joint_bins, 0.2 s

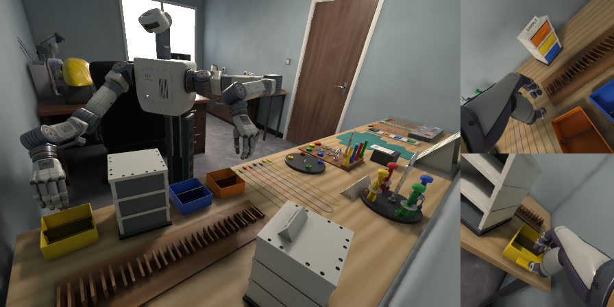R joints 52 7 -35 58 59 -52 -34, 727 7 857, 20 24 -95, 58 75 31, 30, tips 15 24 125, 20 69 125, 4 69 125, -12 70 122, -28 72 109. L joints 59 99 -60 125 55 -74 76, 433 502 981, 4 2 -100, -73 -68 -4, 30, tips 15 -24 124, 23 -69 125, 6 -69 125, -10 -40 66, -21 -39 60. Torso joints 659. Base. Camera 1115 583 1314, -88 -16 -44, -22 97 8

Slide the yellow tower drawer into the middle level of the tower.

126 128 128 127 128 130 126 79 128 128 128 128 128 128 128 128 128 128 128 128 128 128 128 128 128 128 128 128 128 128 81 128 128 128 128 128 128 128 128 128 128 128 128 128 128 128 128 128 128 128
